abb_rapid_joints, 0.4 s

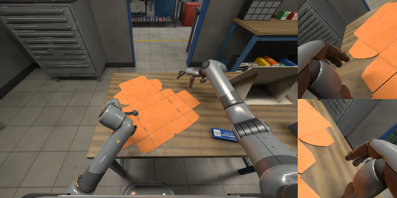R joints 42 33 -14 66 67 -60 -37, 743 -249 879, 17 14 -98, 72 66 22, 92, tips 17 -7 124, 29 101 125, 6 101 125, -17 102 121. L joints -4 14 -33 127 -30 -86 52, 483 169 879, 18 7 -98, -91 -36 -20, 92, tips 17 8 123, 28 -100 125, 6 -101 125, -17 -101 121. Torso joints 639. Base. Head 0 49. Camera 132 0 1390, 66 0 -75, 0 -100 0
T_ROB_R: MoveAbsJ [41.6,33.1,-14.4,66.1,66.8,-59.6,-36.8], vmax, fine, tool0;
T_ROB_R: g_MoveTo 91.8;
T_ROB_R: Set_thumb [16.6,-7.3,123.6];
T_ROB_R: Set_index [28.5,101.0,125.0];
T_ROB_R: Set_middle [5.6,101.0,124.6];
T_ROB_R: Set_ring [-17.5,101.5,121.1];
T_ROB_L: MoveAbsJ [-4.4,14.1,-33.2,126.7,-29.9,-86.1,51.7], vmax, fine, tool0;
T_ROB_L: g_MoveTo 91.7;
T_ROB_L: Set_thumb [16.8,7.6,123.3];
T_ROB_L: Set_index [28.5,-100.3,125.2];
T_ROB_L: Set_middle [5.6,-101.1,124.9];
T_ROB_L: Set_ring [-17.4,-100.7,121.1];
Set_torso [638.5];
Set_base [0.0,0.0,0.0];
Set_head [0.1,48.7];

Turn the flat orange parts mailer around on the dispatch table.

T_ROB_R: MoveAbsJ [43.3,32.3,-14.8,62.7,67.4,-59.2,-38.3], vmax, fine, tool0;
T_ROB_R: g_MoveTo 91.9;
T_ROB_R: Set_thumb [16.7,-7.4,123.8];
T_ROB_R: Set_index [28.9,100.9,125.0];
T_ROB_R: Set_middle [5.6,100.9,124.6];
T_ROB_R: Set_ring [-18.0,101.8,121.1];
T_ROB_L: MoveAbsJ [-3.6,13.9,-32.7,125.3,-29.1,-85.8,51.6], vmax, fine, tool0;
T_ROB_L: g_MoveTo 91.9;
T_ROB_L: Set_thumb [17.3,8.2,123.4];
T_ROB_L: Set_index [28.8,-100.2,125.2];
T_ROB_L: Set_middle [5.6,-100.4,124.7];
T_ROB_L: Set_ring [-17.5,-100.5,121.0];
Set_base [-51.4,0.0,-0.1];
